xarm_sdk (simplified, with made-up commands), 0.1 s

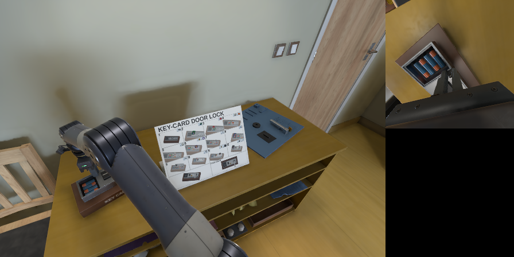R 648 187 90, -1 0 -100, 97 -25 -1, 12. Base. Camera 13 107 734, 64 -43 -64, -55 -83 0
arm.set_servo_cartesian([648.2, 187.4, 90.0, -179.6, 0.3, 75.4])
arm.set_gripper_position(93)
base.move(0.0, 0.0, 0.0)

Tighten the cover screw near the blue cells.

arm.set_servo_cartesian([644.1, 187.7, 89.0, -179.8, -0.1, 102.9])
arm.set_gripper_position(92)
